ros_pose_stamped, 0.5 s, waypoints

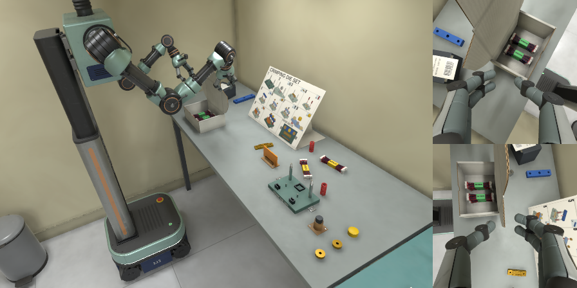R 577 -142 252, 16 45 -88, 99 -4 16, 32, tips 0 -25 145, 12 24 147, -12 24 147. L 492 168 213, 25 -38 -89, -88 -47 -5, 31, tips 0 25 146, 12 -23 146, -12 -24 147. Base. Camera 18 -1342 815, 31 77 -56, 90 -42 -9
right_pose: {position: {x: 0.5769, y: -0.1418, z: 0.2521}, orientation: {x: -0.685, y: -0.684, z: -0.224, w: 0.108}}
right_gripper: {position: 0.0322}
right_thumb: {thumb_x: 0.0000, thumb_y: -0.0249, thumb_z: 0.1454}
right_index: {index_x: 0.0115, index_y: 0.0244, index_z: 0.1466}
right_middle: {middle_x: -0.0115, middle_y: 0.0245, middle_z: 0.1472}
left_pose: {position: {x: 0.4917, y: 0.1682, z: 0.2133}, orientation: {x: 0.830, y: -0.506, z: 0.213, w: 0.101}}
left_gripper: {position: 0.0312}
left_thumb: {thumb_x: 0.0000, thumb_y: 0.0248, thumb_z: 0.1456}
left_index: {index_x: 0.0115, index_y: -0.0234, index_z: 0.1465}
left_middle: {middle_x: -0.0115, middle_y: -0.0236, middle_z: 0.1466}
base: {forward: 0.0000, left: 0.0000, turn_left: 0.000}

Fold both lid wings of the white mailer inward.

right_pose: {position: {x: 0.5846, y: -0.1322, z: 0.2470}, orientation: {x: -0.690, y: -0.677, z: -0.230, w: 0.114}}
right_gripper: {position: 0.0324}
right_thumb: {thumb_x: 0.0000, thumb_y: -0.0241, thumb_z: 0.1455}
right_index: {index_x: 0.0115, index_y: 0.0245, index_z: 0.1465}
right_middle: {middle_x: -0.0115, middle_y: 0.0241, middle_z: 0.1471}
left_pose: {position: {x: 0.5752, y: 0.1776, z: 0.2484}, orientation: {x: 0.709, y: -0.657, z: 0.230, w: 0.109}}
left_gripper: {position: 0.0318}
left_thumb: {thumb_x: 0.0000, thumb_y: 0.0253, thumb_z: 0.1459}
left_index: {index_x: 0.0115, index_y: -0.0238, index_z: 0.1472}
left_middle: {middle_x: -0.0115, middle_y: -0.0235, middle_z: 0.1471}
base: {forward: 0.0000, left: 0.0000, turn_left: -0.001}
